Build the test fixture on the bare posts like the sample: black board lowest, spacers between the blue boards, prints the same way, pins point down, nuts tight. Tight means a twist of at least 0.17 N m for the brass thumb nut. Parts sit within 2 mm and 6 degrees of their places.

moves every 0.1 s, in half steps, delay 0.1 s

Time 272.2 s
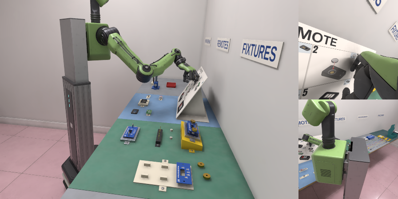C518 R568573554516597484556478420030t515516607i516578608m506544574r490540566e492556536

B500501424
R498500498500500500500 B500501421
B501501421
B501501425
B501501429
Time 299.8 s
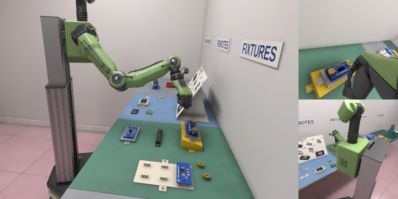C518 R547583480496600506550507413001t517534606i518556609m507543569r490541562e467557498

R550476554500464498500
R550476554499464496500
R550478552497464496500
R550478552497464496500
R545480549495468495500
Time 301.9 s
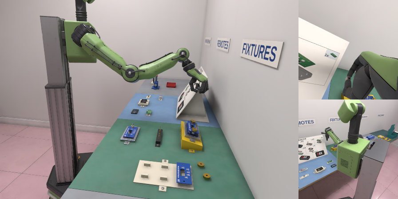C518 R569573505500600501588500452001t517534606i518556609m507543569r490541562e478552513

B499500504
B499500504
B498500505
B498500505
B498500506
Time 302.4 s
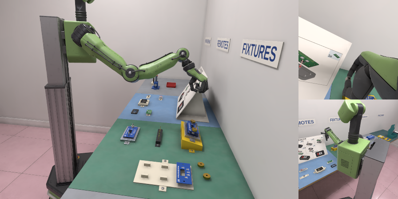C518 R569573507500600501588500453001t517534606i518556609m507543569r490541562e478552514

B498500506
B498500506
B497500507
B497500507
B497500508
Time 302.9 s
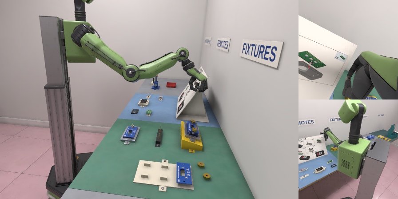C518 R569573511500600501589500455001t517534606i518556609m507543569r490541562e478552516

B498500508
B497500509
B497500509
B497500509
B497500509
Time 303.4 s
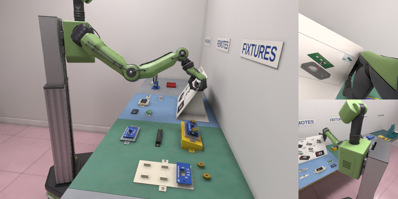C518 R569573516500600501590500457001t517534606i518556609m507543569r490541562e478552519

B496500509
B496500510
B497500510
B497500510
B497500509
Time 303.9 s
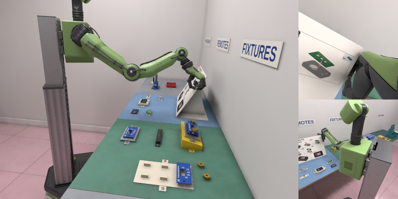C518 R569573522500600501592500461001t517534606i518556609m507543569r490541562e479552522

B497500509
B497500509
B496500510
B496500509
B497500509
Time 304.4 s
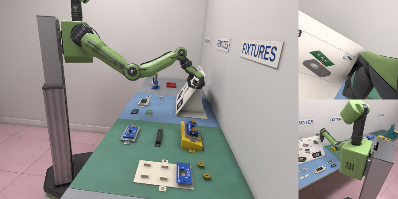C518 R569573528500600501593500464001t517534606i518556609m507543569r490541562e478552525

B497500508
B497500509
B497500508
B498500508
B498500507
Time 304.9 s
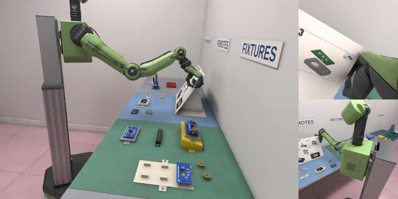C518 R569573533500600501594500466001t517534606i518556609m507543569r490541562e478552527

B498500507
R500500500 B498500506
B498500505
B498500505
B498500505
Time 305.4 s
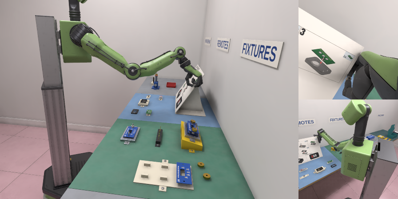C518 R569573537500600501595500468001t517534606i518556609m507543569r490541562e478552529

B498500504
B499500503
B499500502
B500500502
hold
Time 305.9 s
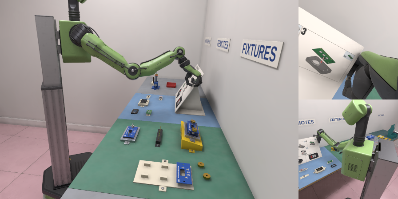C518 R569573539500600501595500470001t517534606i518556609m507543569r490541562e478552530

hold
B499500501
B498500503
B498500505
B497500508
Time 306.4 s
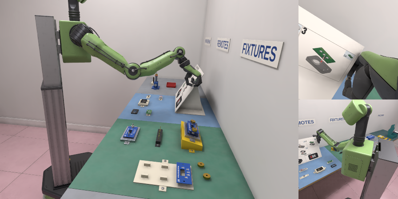C518 R569573541500600501595500470001t517534606i518556609m507543569r490541562e478552530

B496500511
B495500514
B495500515
B495500517
B494500518
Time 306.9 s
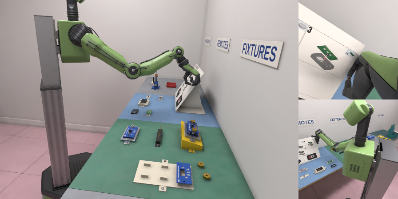C518 R568573548500600501597500474001t517534606i518556609m507543569r490541562e478552534

B494500518
B493500517
B494500517
B494500516
B495500514
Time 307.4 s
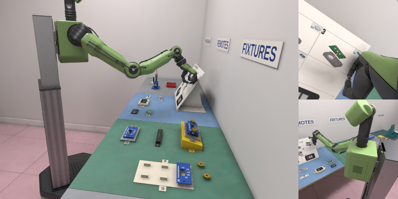C518 R566573559500600501598500481001t517534606i518556609m507543569r490541562e477552540

B496500512
B497500510
B497500507
B498500504
B499500503
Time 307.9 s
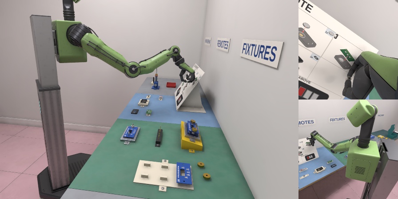C518 R564573565500600500599500484001t517534606i518556609m507543569r490541562e476552542

B498500508
B494500517
B489500530
R496498503 B485499542
R496496503 B482499553
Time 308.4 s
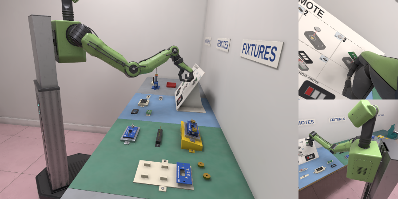C518 R563574573500600500599500489001t517534606i518556609m507543569r490541562e475552546

B479499561
R500500502 B476498567
B473498575
B471498579
B471498582
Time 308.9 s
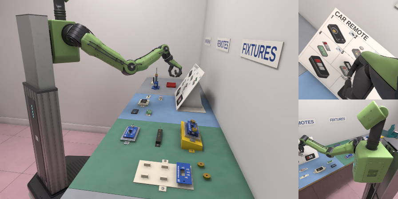C518 R544573614499600501599500514001t517534606i518556609m507543569r490541562e465552568

B471498584
R500500500500498500500 B471498584
B471498581
B472498577
B474498572
